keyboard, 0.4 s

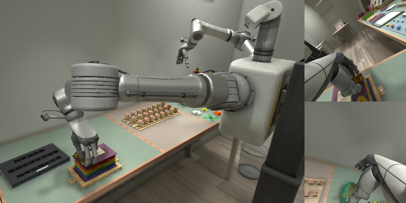R 210 252 1354, 0 100 0, -31 0 95, 104, tips 9 -10 133, 25 112 135, 7 113 135, -11 113 131. L -220 475 618, 1 100 0, -80 1 60, 30, tips 15 -27 134, 26 -72 134, 7 -73 135, -11 -46 61. Base. Camera 569, 2 36 93, 100 -5 0

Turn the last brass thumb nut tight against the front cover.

L> a1 r1 q47 thumb 0 -1 0 index 0 -1 1 ring 0 2 7
